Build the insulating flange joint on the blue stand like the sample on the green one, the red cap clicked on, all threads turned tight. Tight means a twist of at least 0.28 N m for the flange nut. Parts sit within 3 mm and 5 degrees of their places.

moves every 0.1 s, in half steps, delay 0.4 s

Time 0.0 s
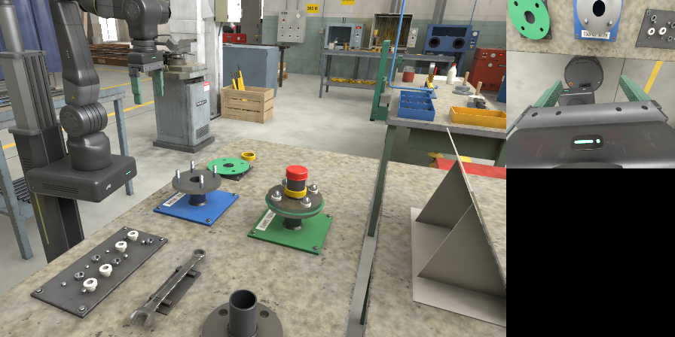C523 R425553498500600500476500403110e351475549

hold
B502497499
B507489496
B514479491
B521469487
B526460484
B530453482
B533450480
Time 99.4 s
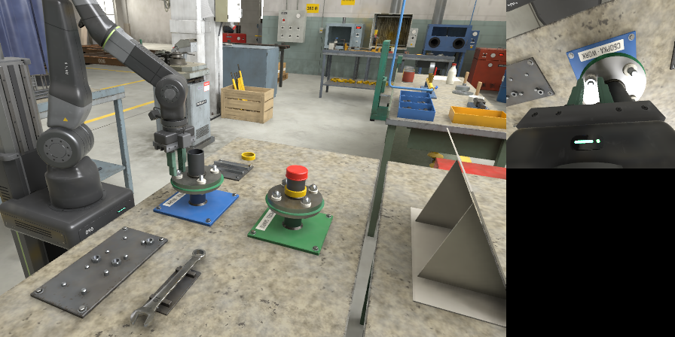C523 R447600473500600501555500583025e383476485

R498500500500550500500
R498500500500594500500
R498500500500614500500
R498500500500616500500
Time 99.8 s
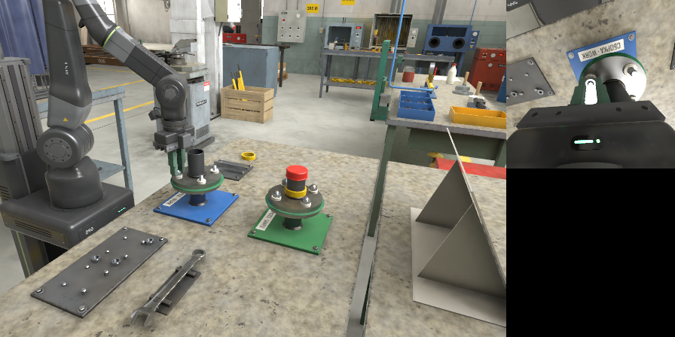C523 R447600473500600500557500582018e383476485

R500500500500616500500
R500500500500618500500
R500500500500618500500
R500500500500618500500
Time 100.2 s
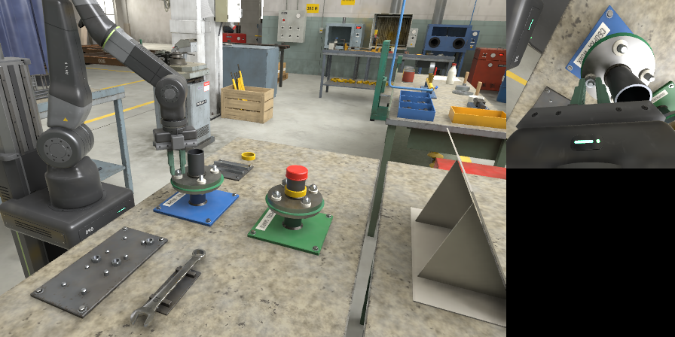C523 R447600473500600500599500516018e383476485

R500500500500618500500
R500500500500616500500
R500500500500616500500
R500500500500618500500
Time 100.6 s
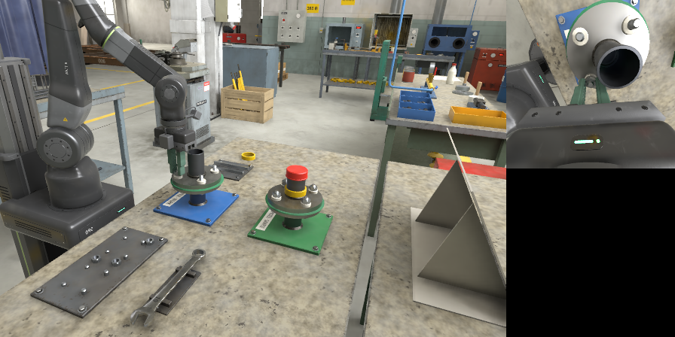C523 R447600473500600500574500433018e383476485

R500500500500618500500
R500500500500618500500
R500500498500618500500
R500500498500616500500
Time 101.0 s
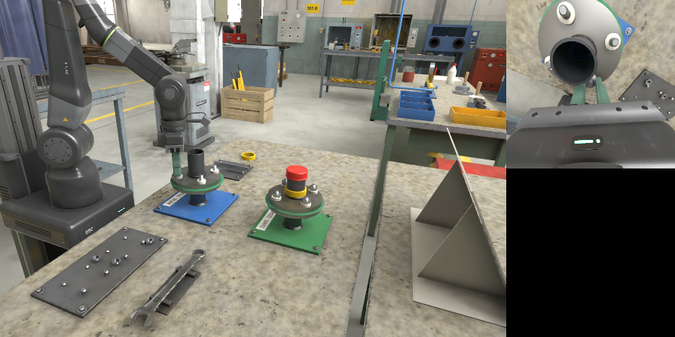C523 R447601473500600500494500400018e383476485

R500500498500616500500
R500500498500618500500
R500500498500618500500
R500500498500618500500
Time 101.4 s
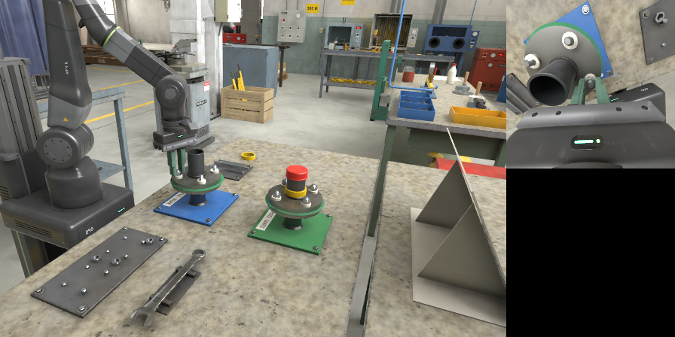C523 R447601473500600500418500443018e383476485

R500500498500618500500
R500500498500614500500
R500500498500600500500
R500500498500580500510
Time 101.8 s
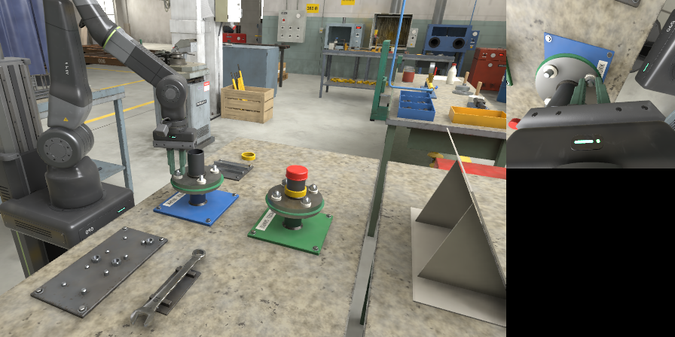C523 R447601473500600500404500529018e383476485

R498500498500546500507
hold
hold
hold
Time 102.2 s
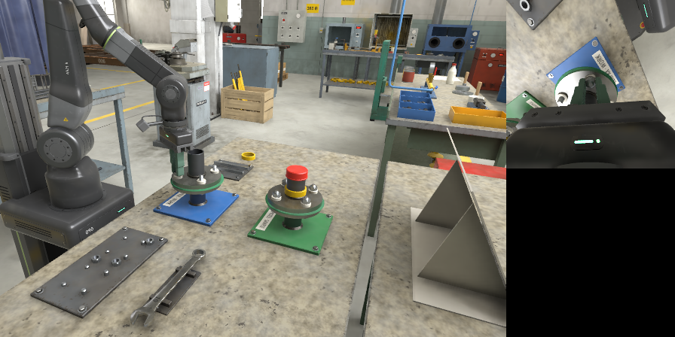C523 R447601473500600500450500587018e383476485

hold
R500498500500492500500
R500498500500450500500
R500500500500406500500
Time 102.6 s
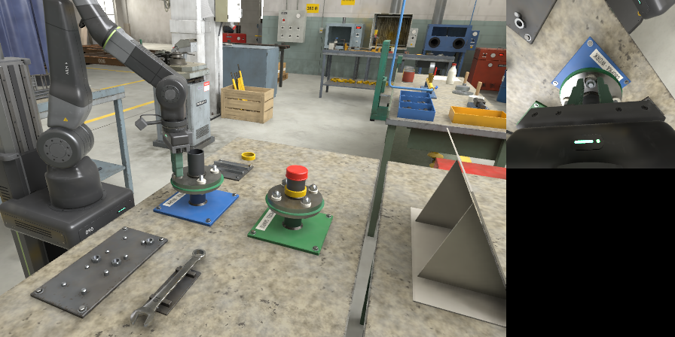C523 R447601473499600500456500590025e383476485

R500500500500388500500
R498500500500384500500
R498500500500382500500
R500500498500382500500
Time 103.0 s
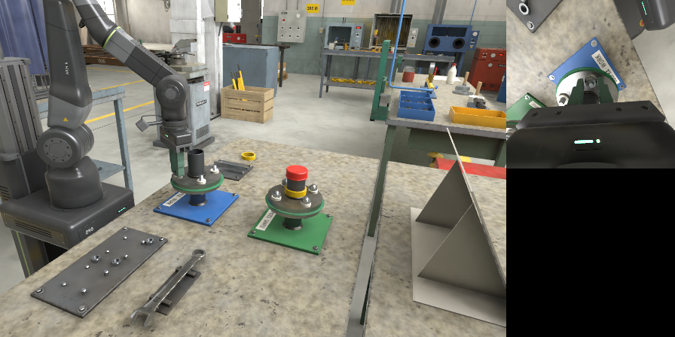C523 R447601473499600500426500567025e383476485

R500498498500382500500
R500498500500382500500
R498500500500384500500
R500500500500384500500
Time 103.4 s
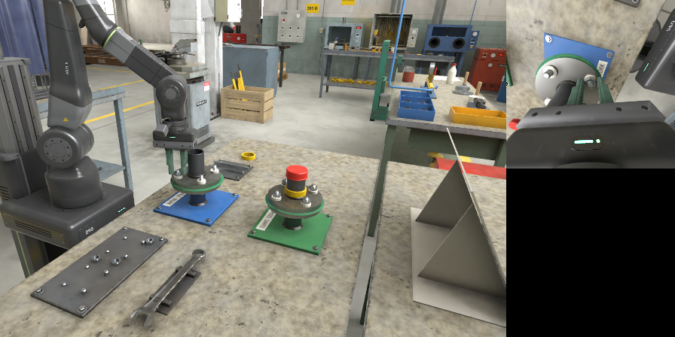C523 R447601473500600499401500484025e383476485

R500500500500382500500
R500500500500382500500
R498500498500384500500
R500498498500384500500
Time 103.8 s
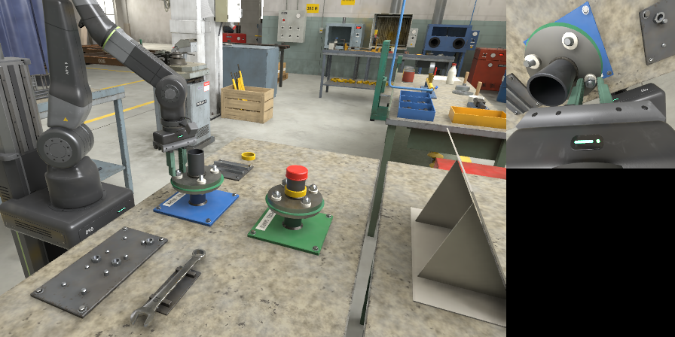C523 R447601473500600500451500413025e383476485

R500498500500382500500
R500500500500382500500
R498500500500382500500
R498500500500382500500
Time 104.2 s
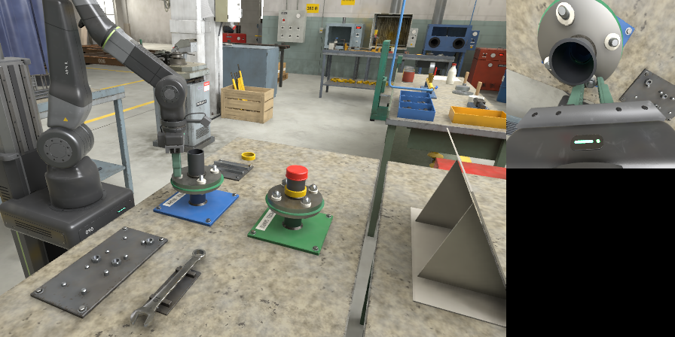C523 R447601473500600500537500407025e383476485

R498500500500384500500
R500500500500384500500
R500498500500382498500
R500498498500384498500
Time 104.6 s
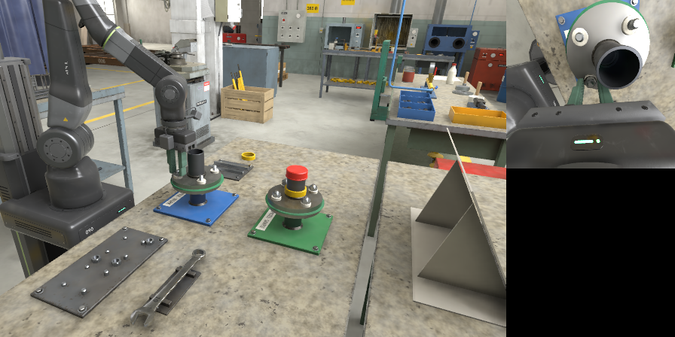C523 R447601473500600501596500472025e383476485

R498500498500400500500
R498500500500420500475
R500500500500454500500
hold
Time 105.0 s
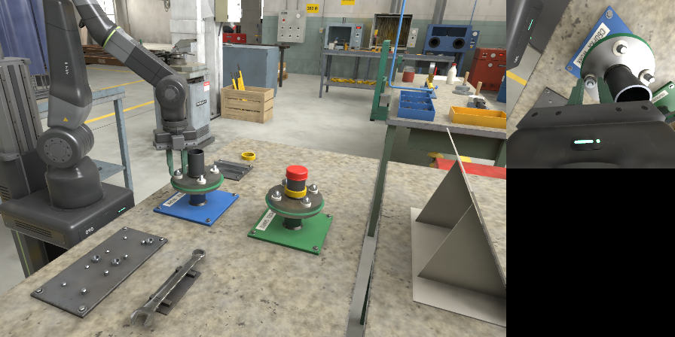C523 R447601473500600500582500557025e383476485

hold
hold
hold
R498500500500508500500
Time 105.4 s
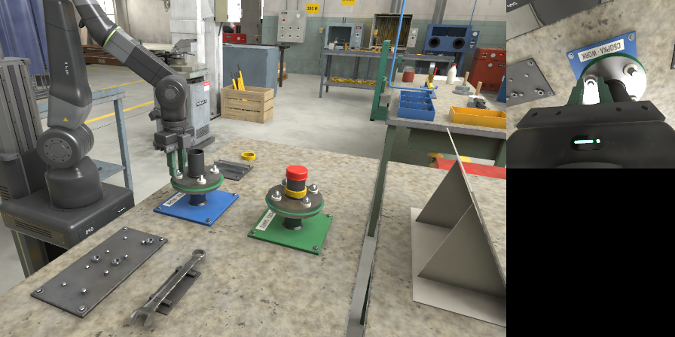C523 R447601473500600500555500583018e383476485

R498500500500546500500
R498500500500586500500
R498500500500604500500
R500500500500606500500
R500500500500606500500
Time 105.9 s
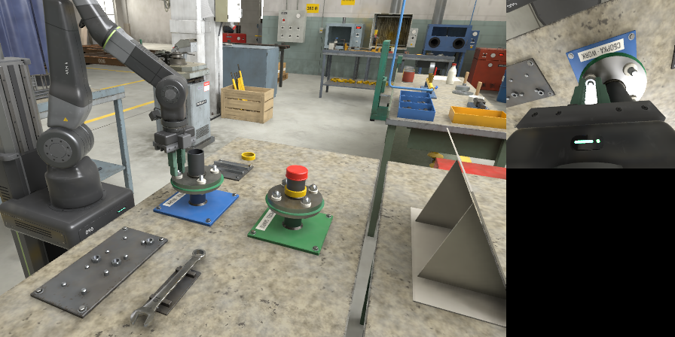C523 R447601473500600500561500579018e383476485

R500500500500608500500
R500500500500608500500
R500500500500606500500
R500500500500608500500
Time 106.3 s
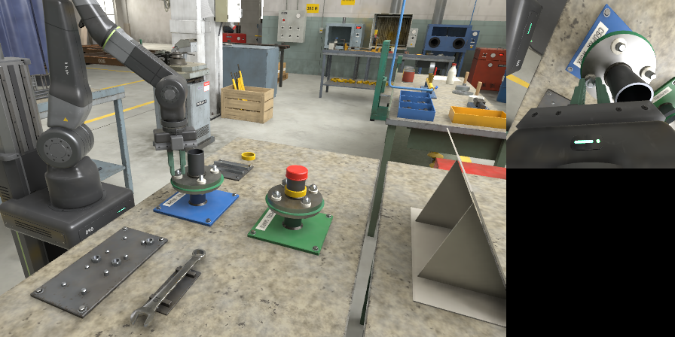C523 R447601473500600500599500513018e383476485

R500500500500608500500
R500500500500608500500
R500500500500606500500
R500500500500594500500
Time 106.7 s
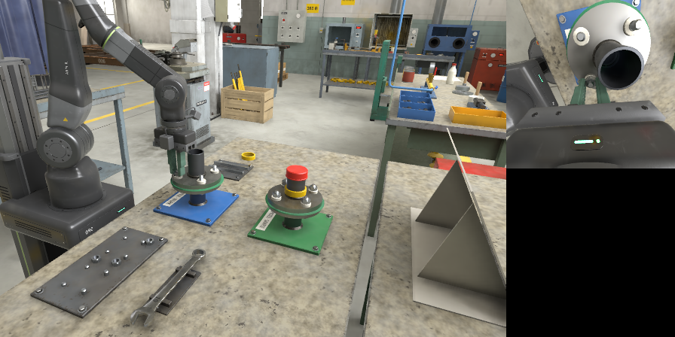C523 R447601473500600500577500436018e383476485

R500500500500578500500
R500500500500546500500
hold
hold
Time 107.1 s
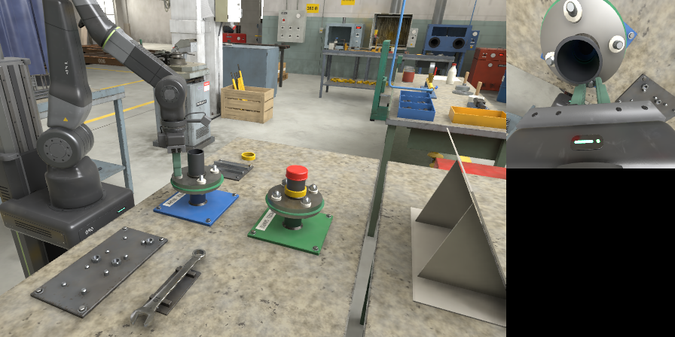C523 R447601473500600500507500400018e383476485

hold
R500500500500530500500
R500500498500562500500
R500500498500572500500
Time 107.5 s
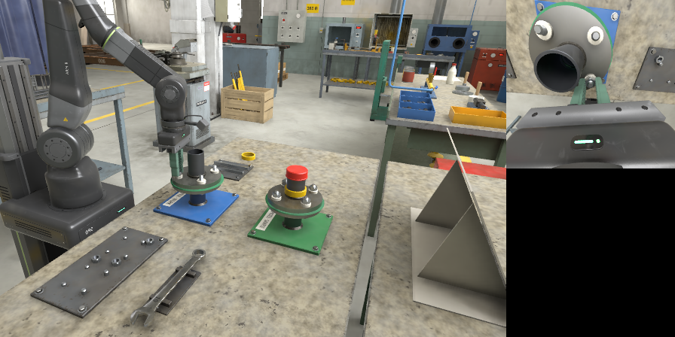C523 R447601473500600500479500402018e383476485

R500500498500572500500
R500500498500572500500
R500500498500570500500
R500500498500562500500
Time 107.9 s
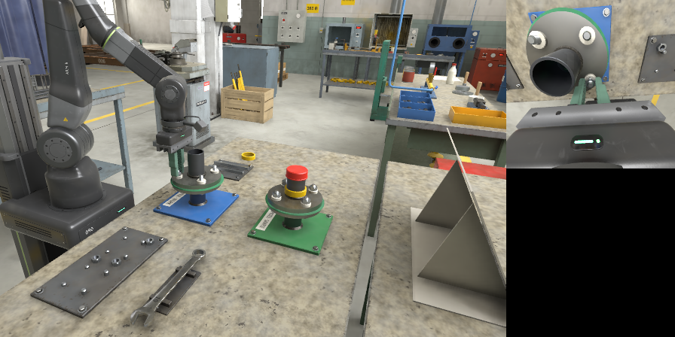C523 R447601473500600500451500413018e383476485

R500500498500552500500
R500500498500546500500
R500500498500544500500
R500498498500546500500
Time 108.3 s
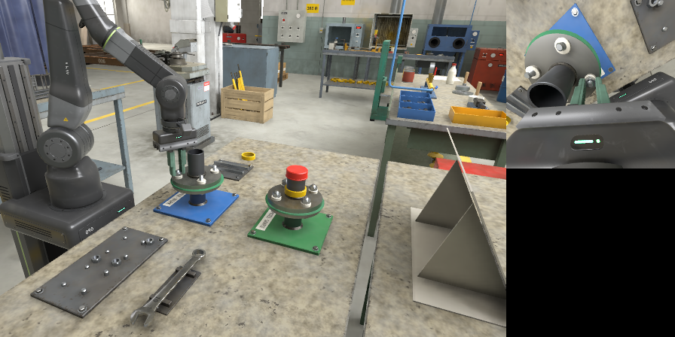C523 R447601473500600500413500450018e383476485

R500498498500546500500
R500498498500546500500
R500498498500544500500
R500498498500534500500
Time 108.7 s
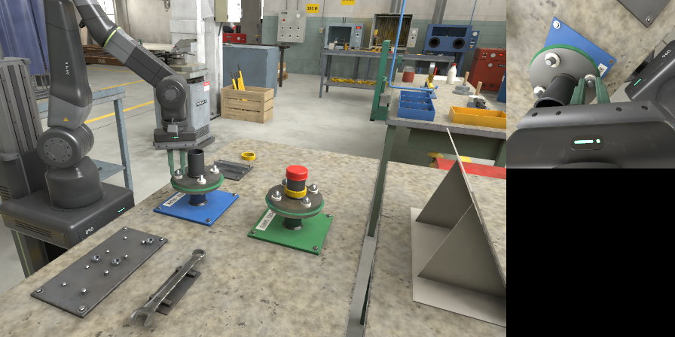C523 R447601473500600500401500484018e383476485

R500500500500490500500
hold
hold
hold
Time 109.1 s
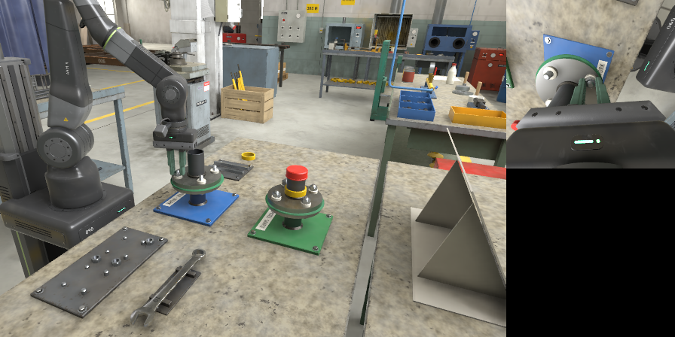C523 R447601473499600500401499516018e383476485

hold
R500500498500526500500
R500500498500552500500
R500500500500540500500
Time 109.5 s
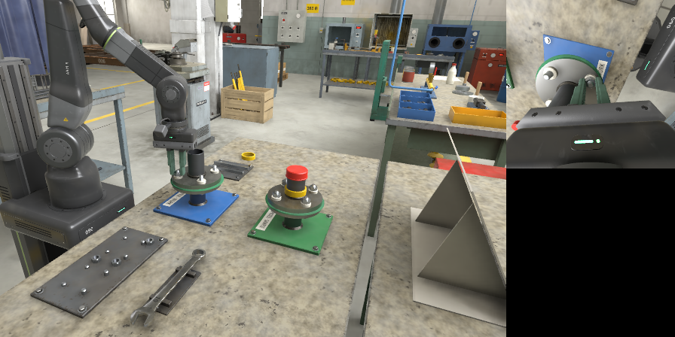C523 R447601473499600500400499510018e384476485

R500500500500516500500
R500500500500506500500
hold
R500500500500504500510
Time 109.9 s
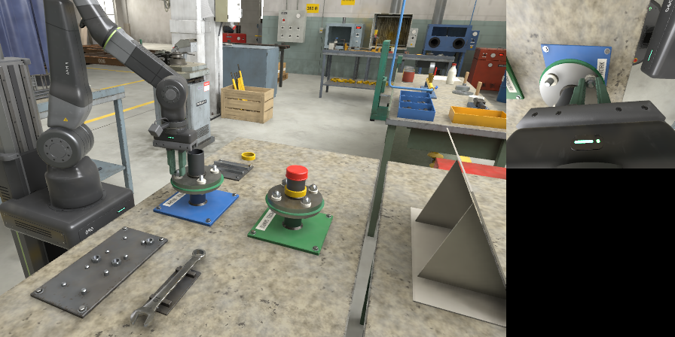C523 R447601473499600500405499532019e384476485

R500500500500504500506
hold
hold
hold
hold
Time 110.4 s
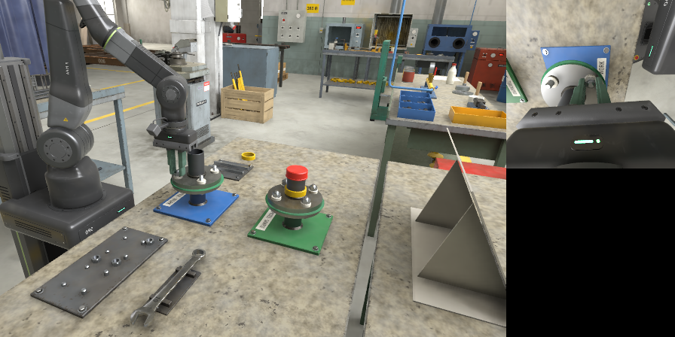C523 R447601473499600500406499533019e384476485

R498494498
R495476497
R494456491
R480448468
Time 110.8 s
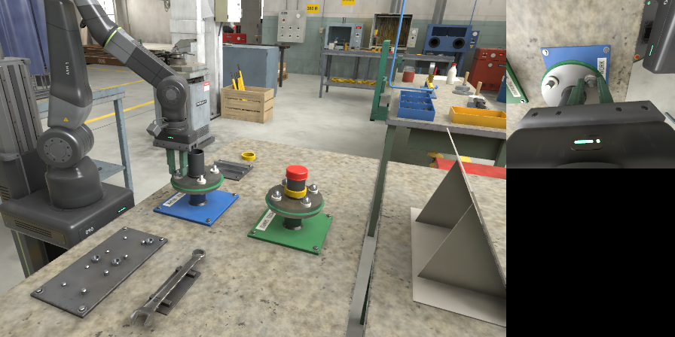C523 R447601473499600500406499534025e384476485

R464450442
R453468420
R451490409500500500504
R449508403
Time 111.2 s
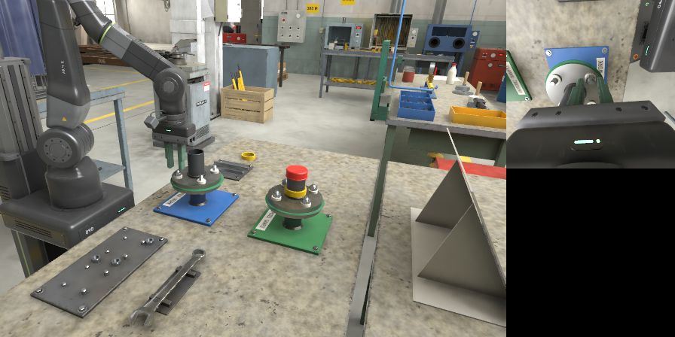C523 R445593470499600500406499534025e376475484

R449520403
R452530404498502500500
R452538404
R454542406
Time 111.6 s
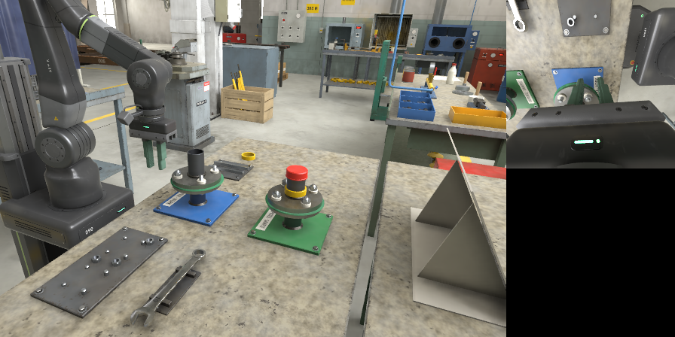C523 R434590451500600501406500534025e368475483

R454544408
R455550410
R456556416
R463564426
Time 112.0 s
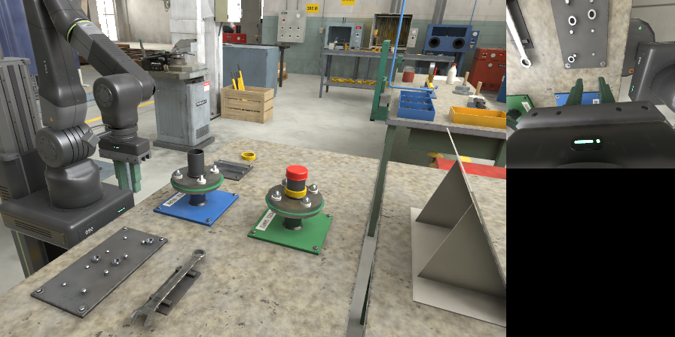C523 R423597431500600501406500535029e376476478

R471568443
R482558467
R493544487
R498528498
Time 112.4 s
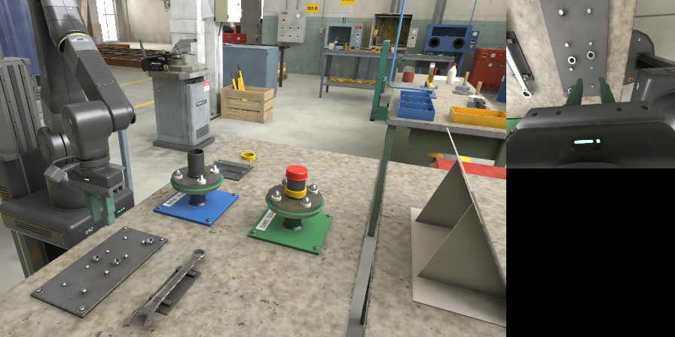C523 R414609412500600501406500535029e386479464

R500516502
R500508502
hold
hold
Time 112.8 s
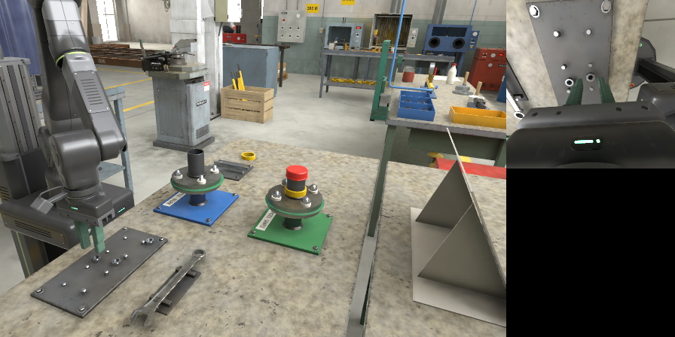C523 R412619408500600500406500535029e393483454

R498500502
hold
hold
hold
hold
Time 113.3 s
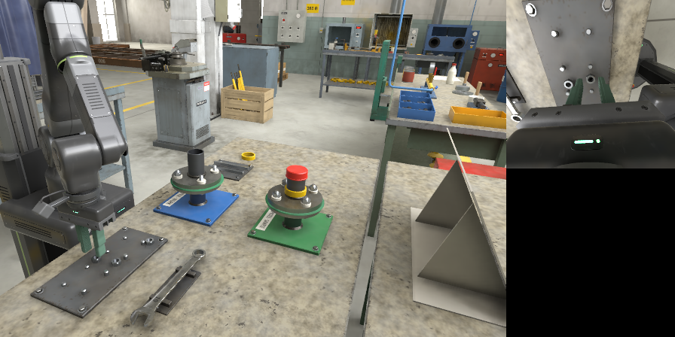C523 R412620408500600500406500535029e393483453

hold
R500498502
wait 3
R500516502
R500530502500502500500
R500528502
R498516502
hold
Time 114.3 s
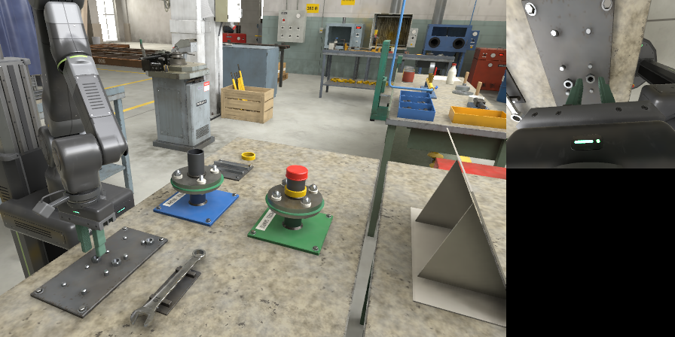C523 R412621408500600500406500535029e394484452

R498500502
R500498502500500500471
hold
hold
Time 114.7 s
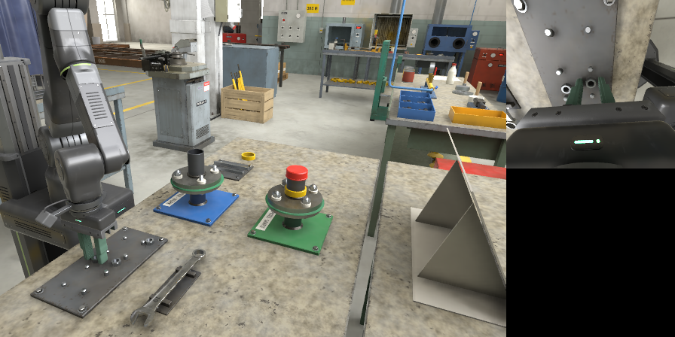C523 R412626408500600500407500536029e397486449

R498500500
hold
hold
hold
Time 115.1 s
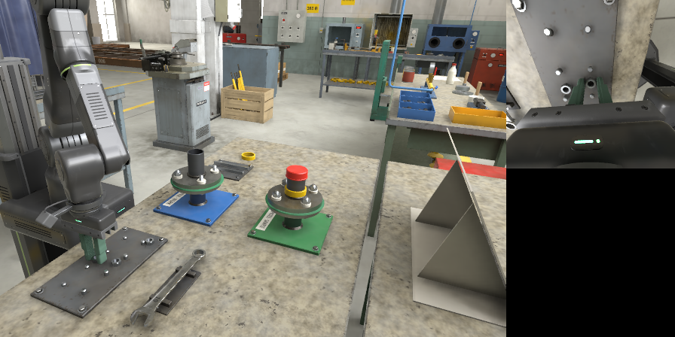C523 R412626408500600500407500536018e397486449

R501474506500498500500
R507448511500490498500
R518430527500460498500
R531426544500428500500
R539432553500412500500
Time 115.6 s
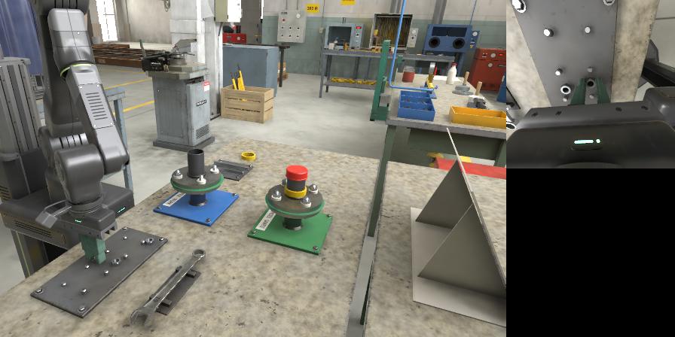C523 R412624408500600500407500536018e396485451

R539444553500410500500
R538454551500410500500
R538460551500410500500
R538464549500410500500
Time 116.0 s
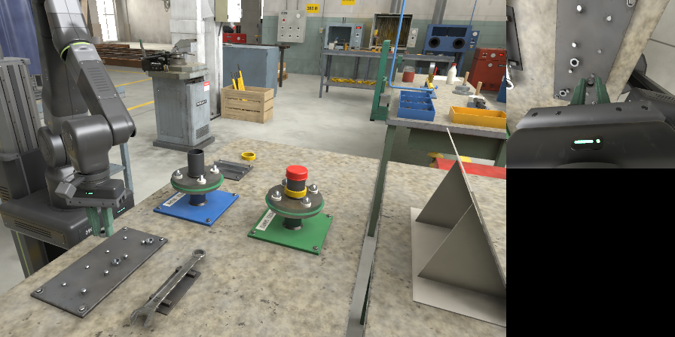C523 R418609417500600500401500489018e386478466

R535466547502410500500
R535468547502410502500
R535470547500410500500
R535472547500410500500
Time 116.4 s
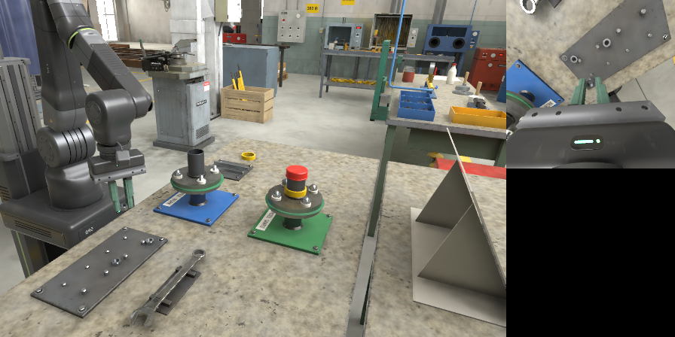C523 R427599427500600499431500428018e380476475

R535474545500410500500
R537474545502410500500
R535474545502410500500
R535476547500410500500
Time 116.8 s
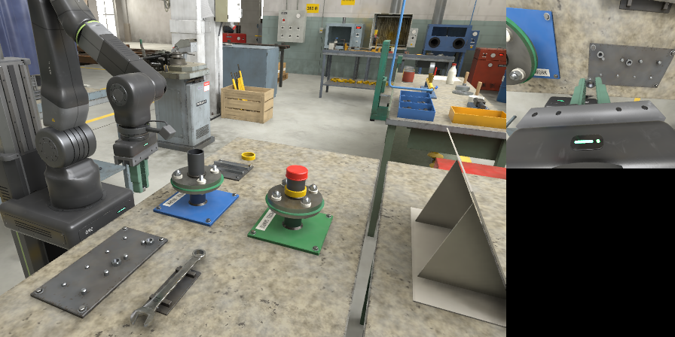C523 R435593438500600500493500400018e377476480

R535478547500410500500
R537478547502408500500
R538478549502408500500
R540478550500410500500
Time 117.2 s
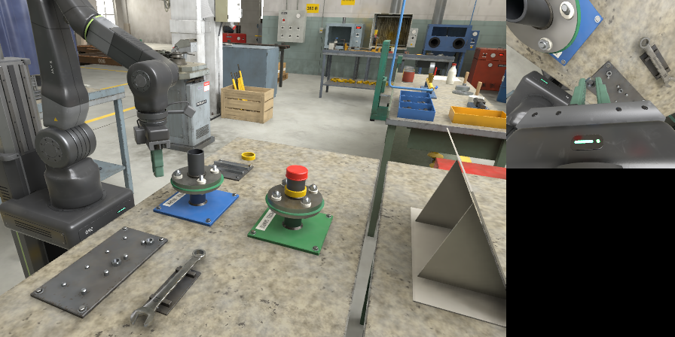C523 R443587448500600500559500419018e375475482

R541478552500410500500
R543480556502410500500
R546482559502410500500
R549486563500410500500
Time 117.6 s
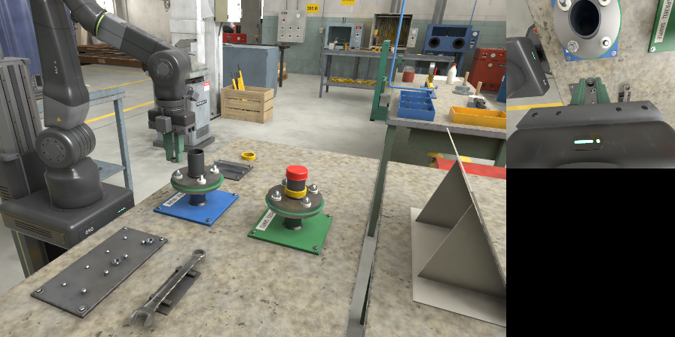C523 R452582459499600500597500476018e377476483

R552494566500414498500
R547514563502428500500
R541534552502446500500
R528554535502470500500
